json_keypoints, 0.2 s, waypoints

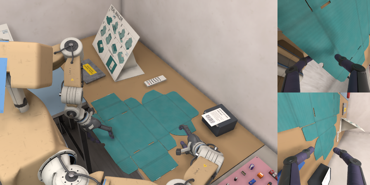R 558 -229 88, 29 80 -52, 19 48 86, 52, tips 0 -35 146, 0 34 147. L 311 12 13, 39 -31 -87, 68 -55 50, 59, tips 0 38 146, 0 -37 147. Base. Camera -59 -659 1019, 47 56 -68, 78 -62 3
{"right": {"points": [522.6, -325.6, 150.6, 551.0, -246.5, 57.6, 564.5, -211.8, 119.2], "thumb": [0.0, -34.5, 145.8], "index": [0.0, 34.1, 146.7]}, "left": {"points": [263.9, 48.8, 117.4, 337.3, -9.7, 32.9, 283.8, 33.4, -6.4], "thumb": [0.0, 38.4, 145.9], "index": [0.0, -37.3, 147.0]}, "base": [0.0, 0.0, 0.000]}

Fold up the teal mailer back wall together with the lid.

{"right": {"points": [527.3, -336.9, 139.6, 555.0, -248.7, 54.9, 570.5, -220.9, 119.9], "thumb": [0.0, -34.7, 145.8], "index": [0.0, 34.7, 146.4]}, "left": {"points": [277.6, 47.0, 119.5, 351.1, -11.9, 35.3, 297.4, 31.5, -4.4], "thumb": [0.0, 38.6, 145.9], "index": [0.0, -37.6, 147.0]}}
